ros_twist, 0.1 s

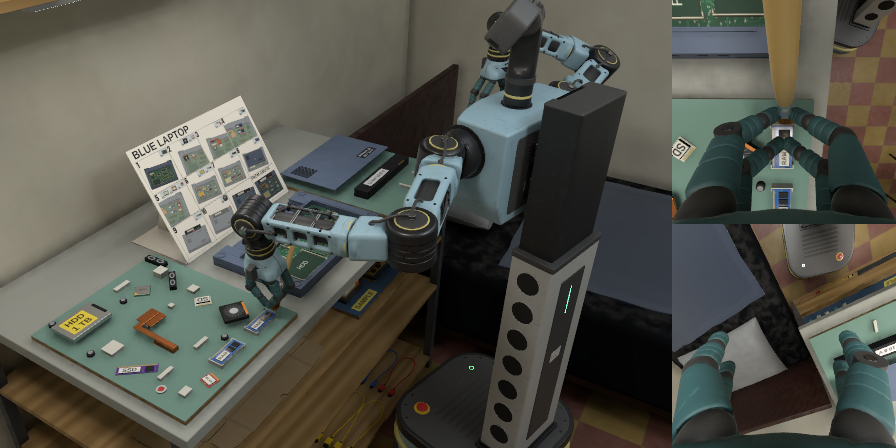R 300 -293 1043, 0 0 -100, 20 98 0, 112, tips 19 -66 131, 19 66 131, -19 66 131, -19 -66 131. L 212 584 879, 4 -17 -98, -97 -25 0, 6, tips 19 12 130, 19 -10 131, -19 -5 130, -19 5 129. Base. Camera -672 1227 1740, 62 -58 -53, -69 -73 0

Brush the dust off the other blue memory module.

right_twist: {linear: {x: 0.000, y: 0.003, z: 0.001}, angular: {x: 0.00, y: 0.00, z: 0.00}}
right_gripper: {position: 0.112}
right_thumb: {thumb_x: 0.000, thumb_y: 0.000, thumb_z: 0.000}
right_index: {index_x: 0.000, index_y: 0.000, index_z: 0.000}
right_middle: {middle_x: 0.000, middle_y: 0.000, middle_z: 0.000}
right_ring: {ring_x: 0.000, ring_y: 0.000, ring_z: 0.000}
left_twist: {linear: {x: 0.029, y: -0.081, z: 0.005}, angular: {x: 0.00, y: 0.00, z: 0.00}}
left_gripper: {position: 0.000}
left_thumb: {thumb_x: 0.000, thumb_y: 0.000, thumb_z: 0.000}
left_index: {index_x: 0.000, index_y: 0.000, index_z: 0.000}
left_middle: {middle_x: 0.000, middle_y: 0.000, middle_z: 0.000}
left_ring: {ring_x: 0.000, ring_y: 0.000, ring_z: 0.000}
cmd_vel: {linear: {x: 0.000, y: 0.000}, angular: {z: 0.00}}
